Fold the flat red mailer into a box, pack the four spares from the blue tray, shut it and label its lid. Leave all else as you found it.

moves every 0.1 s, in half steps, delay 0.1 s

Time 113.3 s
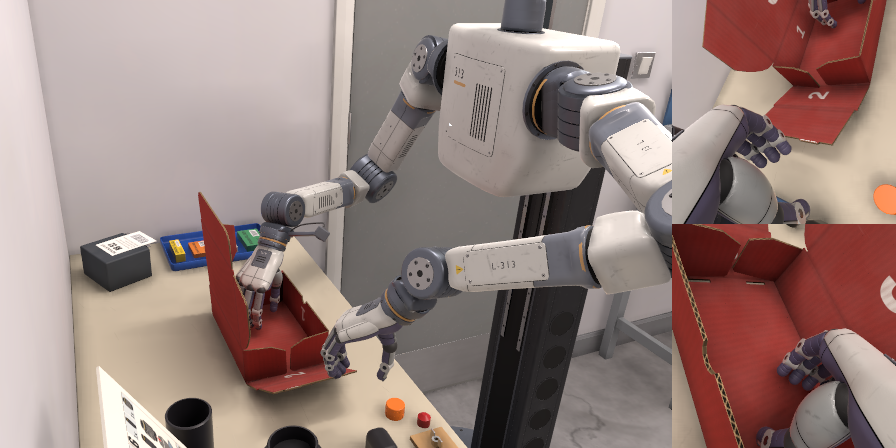C525 R473675512501600500457501410053t515513624i521581626m504581626r487581622l472583609e532630599 L518650437503600498592496462047t515484624i521422625m504422626r488421622l472420609e597564383

hold
L500500500
Le508516503
Le520528503
Le524536505
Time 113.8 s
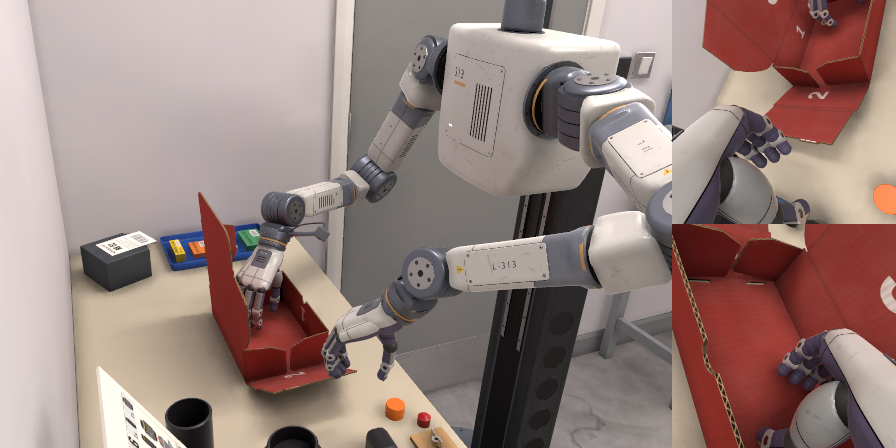C525 R473675512501600500457501410053t515513624i521581626m504581626r487581622l472583609e532630599 L518650437503600498592496462047t515484624i521422625m504422626r488421622l472420609e597564383

Le523536506
Le525536506
Le521534507
Le520534509
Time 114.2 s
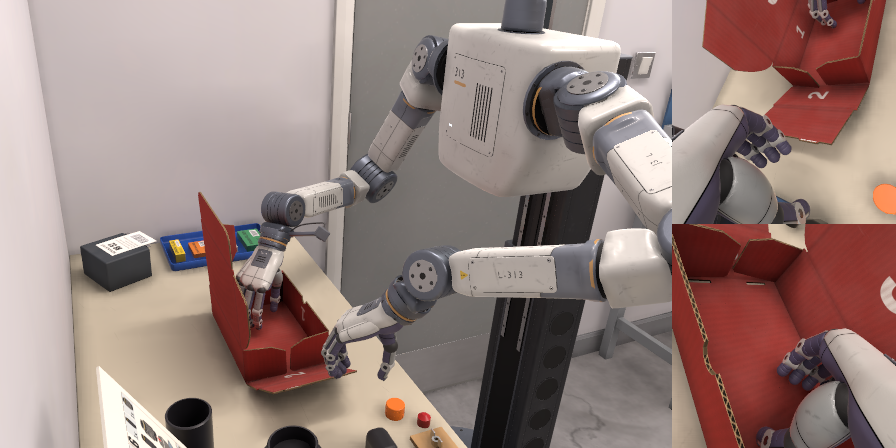C525 R473675512501600500457501410053t515513624i521581626m504581626r487581622l472583609e532630599 L518650437503600499592496462047t515484624i521422625m504422626r488421622l472420609e603573384

Le518534510
Le520536512
Le518538513
Le520540514
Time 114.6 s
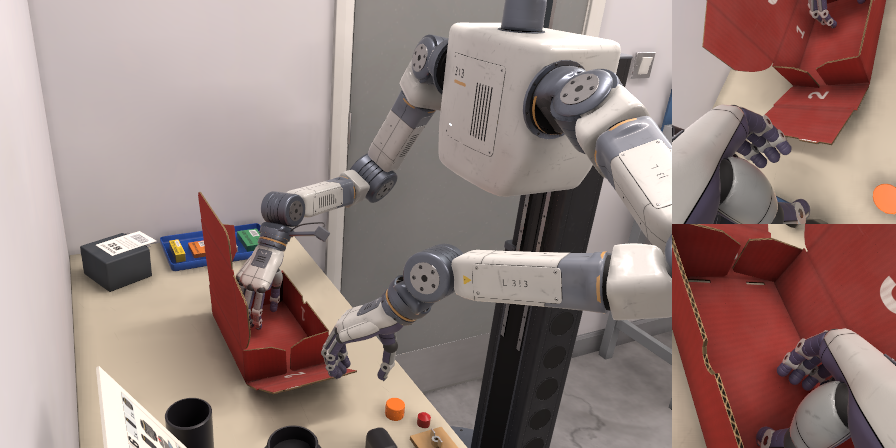C525 R473675512501600500457501410053t515513624i521581626m504581626r487581622l472583609e532630599 L518650437503600499592496462047t515484624i521422625m504422626r488421622l472420609e606578386

Le521542516
Le521544519
Le519550523
Le521552527
